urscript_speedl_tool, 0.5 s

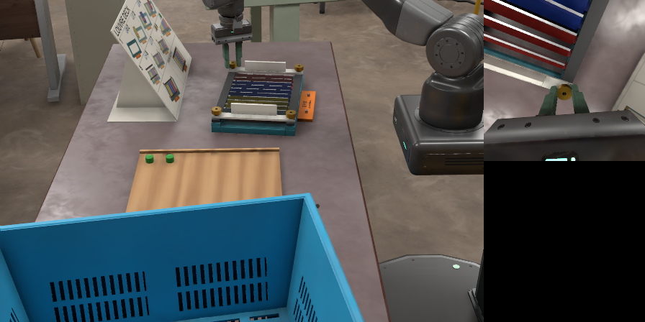R -47 889 1991, 0 100 0, -95 0 -31, 24. Base. Camera 951, -1 53 85, 100 2 0

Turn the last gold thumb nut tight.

speedl(in_tool([0.000, -0.001, 0.000, 0.00, 0.00, 1.23]), a=5)
rq_move(254)
set_base([0.000, 0.000, 0.000])
